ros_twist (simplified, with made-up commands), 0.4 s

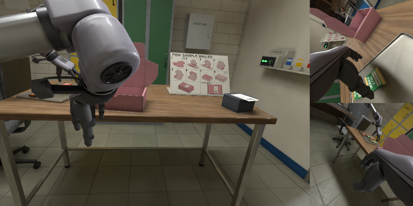R 445 -156 902, -2 12 -99, -16 98 12, 50, tips 15 15 124, 23 79 126, 5 79 126, -14 80 121, -35 80 109. L 404 518 878, 16 30 -94, -87 49 0, 96, tips 15 12 123, 26 -104 125, 5 -106 125, -11 -40 66, -27 -37 59. Base. Camera 440 -514 1097, 43 84 -33, 90 -43 6

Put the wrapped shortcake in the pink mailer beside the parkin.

right_twist: {linear: {x: 0.000, y: 0.000, z: 0.000}, angular: {x: 0.00, y: 0.00, z: 0.00}}
right_gripper: {position: 0.050}
right_thumb: {thumb_x: 0.000, thumb_y: 0.000, thumb_z: 0.000}
right_index: {index_x: 0.000, index_y: 0.000, index_z: 0.000}
right_middle: {middle_x: 0.000, middle_y: 0.000, middle_z: 0.000}
right_ring: {ring_x: 0.000, ring_y: 0.000, ring_z: 0.000}
right_little: {little_x: 0.000, little_y: 0.000, little_z: 0.000}
left_twist: {linear: {x: -0.007, y: 0.040, z: -0.005}, angular: {x: 0.00, y: 0.00, z: -0.04}}
left_gripper: {position: 0.096}
left_thumb: {thumb_x: 0.000, thumb_y: 0.000, thumb_z: 0.000}
left_index: {index_x: 0.000, index_y: 0.000, index_z: 0.000}
left_middle: {middle_x: 0.000, middle_y: 0.000, middle_z: 0.000}
left_ring: {ring_x: 0.000, ring_y: 0.000, ring_z: 0.000}
left_little: {little_x: 0.000, little_y: 0.000, little_z: 0.000}
cmd_vel: {linear: {x: 0.000, y: 0.000}, angular: {z: 0.000}}
